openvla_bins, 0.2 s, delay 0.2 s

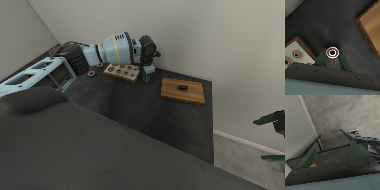R 407 147 320, 0 55 83, -39 77 -51, 110. L 21 -107 606, 0 54 84, 42 76 -49, 39. Base. Head 23 57. Camera 1258, 0 -54 -84

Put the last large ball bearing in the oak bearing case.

128 128 128 128 128 128 255 126 122 121 128 128 128 79 128 128 128 128 128
